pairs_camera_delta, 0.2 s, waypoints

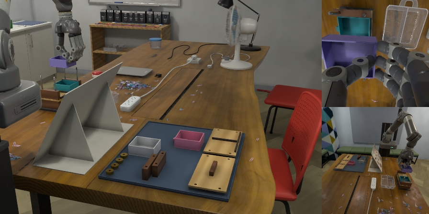R -411 -227 1685, 5 95 32, 94 6 -33, 0, tips 0 -12 175, 30 9 178, 0 9 178, -30 8 178. Base. Camera 609, 0 -94 -35

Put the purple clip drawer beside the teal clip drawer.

position x=-11 y=+2 z=+15 rotation rx=+0.5 ry=-0.1 rz=+0.1 thumb thumb_x=+0 thumb_y=+17 thumb_z=-9 index index_x=+0 index_y=-8 index_z=-3 middle middle_x=+0 middle_y=-9 middle_z=-4 ring ring_x=+0 ring_y=-10 ring_z=-4 | base forward=+0 left=+0 turn_left=+0.0
